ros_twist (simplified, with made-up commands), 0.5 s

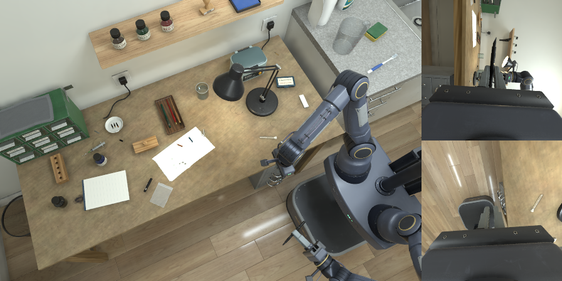R 421 -242 152, 1 -2 -100, -8 -100 2, 9. L 486 23 153, 34 -94 0, 0 0 100, 9. Base. Camera 817 15 1416, -13 -36 -92, -92 39 -2

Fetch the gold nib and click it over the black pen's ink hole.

right_twist: {linear: {x: -0.183, y: -0.200, z: -0.016}, angular: {x: -0.14, y: -0.04, z: -0.43}}
right_gripper: {position: 0.000}
left_twist: {linear: {x: 0.000, y: 0.000, z: 0.000}, angular: {x: 0.00, y: 0.00, z: 0.00}}
left_gripper: {position: 0.000}
cmd_vel: {linear: {x: 0.000, y: 0.000}, angular: {z: 0.000}}
